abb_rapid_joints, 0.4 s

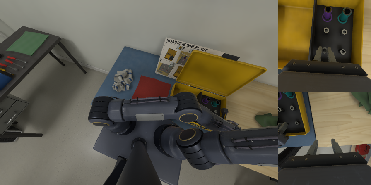R joints 33 20 -41 92 8 53 -73, 233 -613 213, 0 0 -100, 0 -100 0, 46. L joints -70 96 15 44 -54 64 101, 292 -385 78, 46 0 -89, 0 -100 0, 18. Torso joints 576. Base. Head 21 67. Camera 26 17 786, 37 14 -92, 35 -94 0
T_ROB_R: MoveAbsJ [32.7,20.3,-40.8,91.9,7.6,53.4,-73.1], vmax, fine, tool0;
T_ROB_R: g_MoveTo 46.3;
T_ROB_L: MoveAbsJ [-70.2,95.9,14.9,43.9,-54.5,64.2,100.7], vmax, fine, tool0;
T_ROB_L: g_MoveTo 18.3;
Set_torso [576.2];
Set_base [0.0,0.0,0.0];
Set_head [20.6,66.9];

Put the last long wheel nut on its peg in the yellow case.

T_ROB_L: MoveAbsJ [-70.1,96.1,14.9,43.8,-54.4,63.8,100.7], vmax, fine, tool0;
T_ROB_L: g_MoveTo 0.0;
Set_base [0.0,0.2,0.0];
